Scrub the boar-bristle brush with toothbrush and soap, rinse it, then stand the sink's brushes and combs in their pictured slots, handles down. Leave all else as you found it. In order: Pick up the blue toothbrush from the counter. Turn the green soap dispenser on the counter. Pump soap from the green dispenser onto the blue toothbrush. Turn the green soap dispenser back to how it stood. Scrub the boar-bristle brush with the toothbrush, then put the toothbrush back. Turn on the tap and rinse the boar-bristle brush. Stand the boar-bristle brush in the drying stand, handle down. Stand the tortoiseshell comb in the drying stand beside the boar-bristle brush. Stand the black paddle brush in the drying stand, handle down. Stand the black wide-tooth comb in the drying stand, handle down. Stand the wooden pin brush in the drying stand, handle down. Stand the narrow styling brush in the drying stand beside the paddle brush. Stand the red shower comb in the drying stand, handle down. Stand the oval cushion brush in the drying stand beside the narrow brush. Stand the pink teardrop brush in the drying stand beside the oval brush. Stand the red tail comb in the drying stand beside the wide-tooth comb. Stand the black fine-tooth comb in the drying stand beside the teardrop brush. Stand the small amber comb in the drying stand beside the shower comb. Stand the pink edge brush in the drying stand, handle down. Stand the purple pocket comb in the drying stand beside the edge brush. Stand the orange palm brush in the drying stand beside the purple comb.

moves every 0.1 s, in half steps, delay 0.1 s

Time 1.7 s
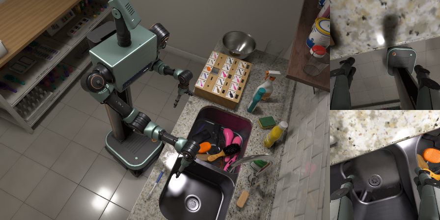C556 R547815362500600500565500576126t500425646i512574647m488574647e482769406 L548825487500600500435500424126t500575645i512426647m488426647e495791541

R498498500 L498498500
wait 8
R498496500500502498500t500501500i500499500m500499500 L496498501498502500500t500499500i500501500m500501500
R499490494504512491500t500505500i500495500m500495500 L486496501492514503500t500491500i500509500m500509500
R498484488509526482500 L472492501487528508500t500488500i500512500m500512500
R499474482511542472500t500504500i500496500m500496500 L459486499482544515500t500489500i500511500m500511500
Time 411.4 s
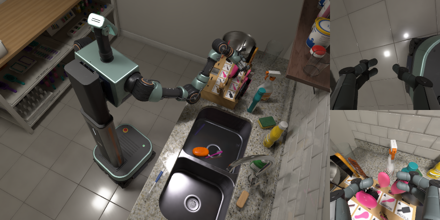C556 R638746494582557498502495400044t500469629i512530631m488530631e555772458 L386948544495599514573513433032t500525645i512476647m488477646e382814513

B511499447
B513499437
B513499437
B511499446
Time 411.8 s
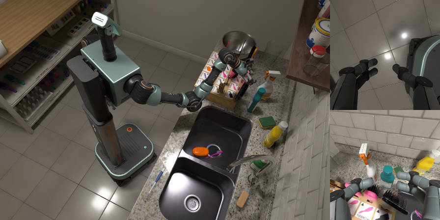C556 R645746465581558486486495401044t500469629i512530631m488530631e556772445 L403948553497599515562513422032t500525645i512476647m488477646e393814522

B508499459
B504500478
hold
hold
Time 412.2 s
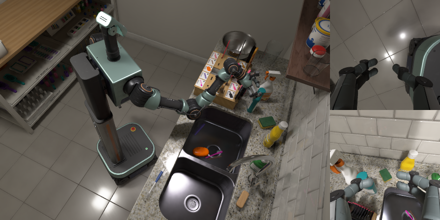C556 R646746446579558478477495403044t500469629i512530631m488530631e556772432 L414948558499599515554514417032t500525645i512476647m488477646e403814529

R496496501500500500500
hold
hold
R504524487499500508500
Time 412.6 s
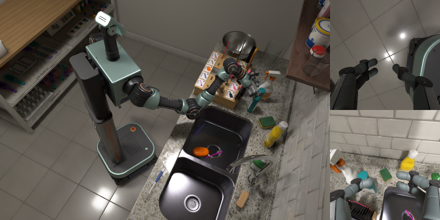C556 R646746446579558478477495403044t500469629i512530631m488530631e556772432 L414948557499599515554513417032t500525645i512476647m488477646e403814529

R509552474499498518500
R514584457499496531500
R513602449499494537500
R502616447497490539500
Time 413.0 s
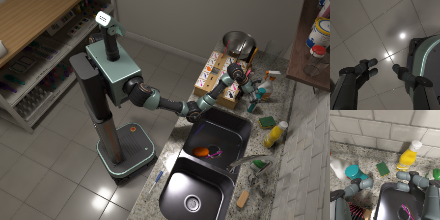C556 R648759440569569480480491402044t500469629i512530631m488530631e556772427 L414948557499599515554513417032t500525645i512476647m488477646e403814529

R491618451497488537500
R477618453496486535500
R470616457496486533500
R466618457496486533500
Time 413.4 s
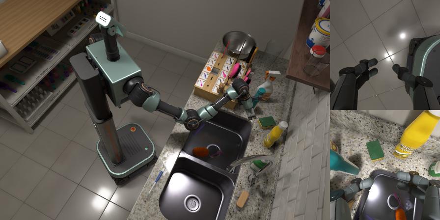C556 R645784430551585483492485401044t500469629i512530631m488530631e553775415 L414948557499599515554513417032t500525645i512476647m488477646e403814529

R464618458498488533500
R460618457500488533500
R455616455501488530500
R453612456505488528500
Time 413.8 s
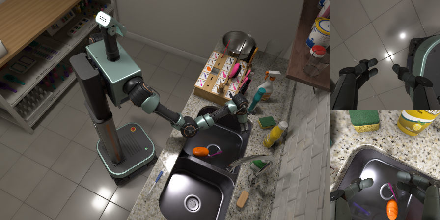C556 R637809422531594486504484401044t500469629i512530631m488530631e549779406 L414948557499599515554513417032t500525645i512476647m488477646e403814529

R451616452505488528500
R451610452507490525500
R447610453509490525500
R442610452510492523500
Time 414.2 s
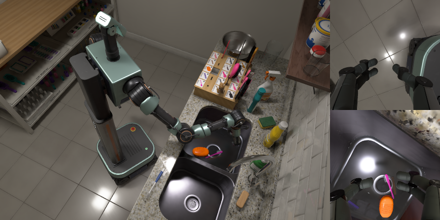C556 R627834412513599492515490402044t500469629i512530631m488530631e543782398 L414948557499599515554513417032t500525645i512476647m488477646e403814529

R443604454509492519500
R448590459509494515500
R462564468508496509500
R479532484
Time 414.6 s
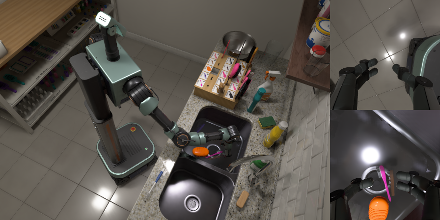C556 R617852405502600499520498402044t500469629i512530631m488530631e538785393 L414948557499599515554514417032t500525645i512476647m488477646e403814529

hold
R498498502500500500500
hold
hold
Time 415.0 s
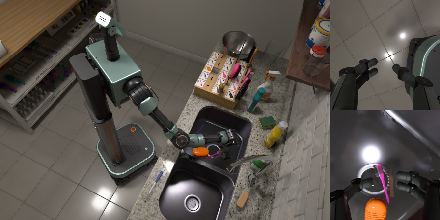C556 R614857403500600500521500402044t500469629i512530631m488530631e536785392 L414948557499599515554513417032t500525645i512476647m488477646e403814529

hold
hold
hold
R498496500
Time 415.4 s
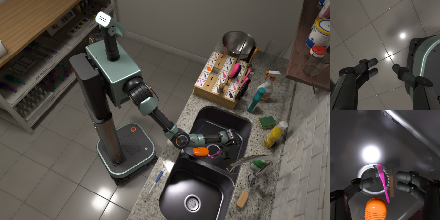C556 R614857403500600500521500402044t500469629i512530631m488530631e537785392 L414948557499599515554514417032t500525645i512476647m488477646e403814529

hold
hold
hold
R482496499502498500500t500496503i500507506m500507506
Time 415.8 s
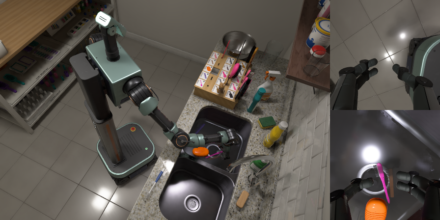C556 R614857403500600500521500402044t500469629i512530631m488530631e536785392 L414948557499599515554513417032t500525645i512476647m488477646e403814529

R465496500504496501500t500492511i500514515m500514515
R445498498507492503500t500480516i500515513m500514513
R431498500509492503500t500483512m500509507
R425498501509490503500i500508503m500508503
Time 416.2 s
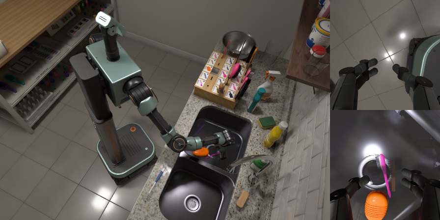C556 R607857403499600503524504403073t500454643i512545645m488545645e532785385 L414948557499599515554513417032t500525645i512476647m488477646e403814529

R423496502509490503500t500497501
R425496501509492504500
R427498501509492504500
R442498503509492503500
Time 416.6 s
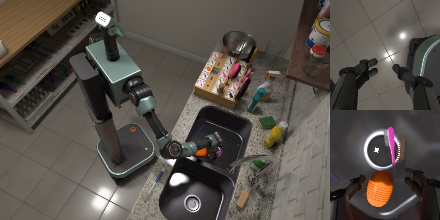C556 R591857403497600509530510405086t500448646i512551647m488551647e524776370 L414948557499599515554514417032t500525645i512476647m488477646e403814529

R458498502507494503500
R476496502
hold
hold
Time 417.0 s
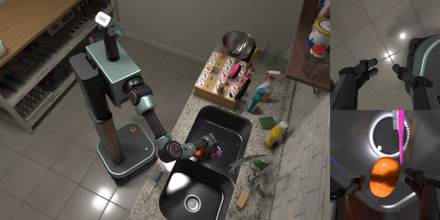C556 R584857404495599513533513407086t500448646i512551647m488552647e523766363 L414948557499599515554514417032t500525645i512476647m488477646e403814529

R500500498
R498510498
R498520500
R498524500
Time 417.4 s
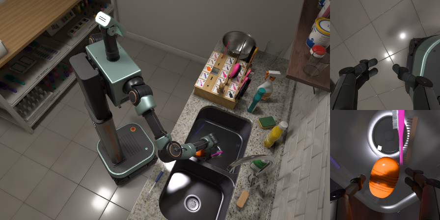C556 R584858404495599513533514407086t500448646i512551647m488552647e522767363 L414948557499599515554514417032t500525645i512476647m488477646e403814529

R498522500
R498518500
R498514502
hold
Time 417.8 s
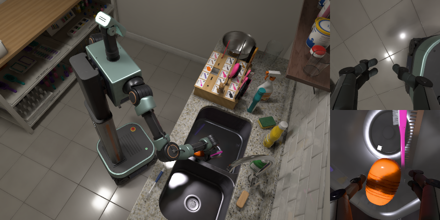C556 R584863404495599513533514407086t500448646i512551647m488552647e520774366 L414948557499599515554514417032t500525645i512476647m488477646e403814529

hold
hold
R504498501
R511498504
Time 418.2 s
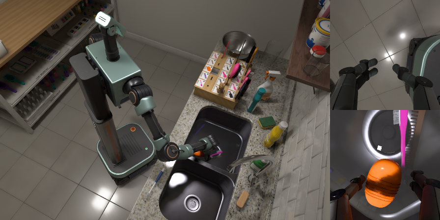C556 R584864404495599513533514407086t500448646i512551647m488552647e520775367 L414948557499599515554513417032t500525645i512476647m488477646e403814529

R518498507
R522498508
R524498508
R526498509
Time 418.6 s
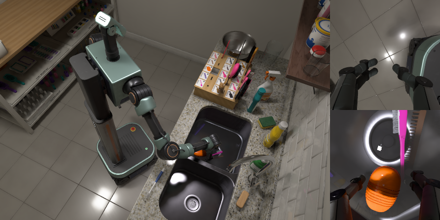C556 R588863405495599513533514407086t500448646i512551647m488552647e521779370 L414948557499599515554513417032t500525645i512476647m488477646e403814529

R524498510
R524498510
R524498510
R524498510
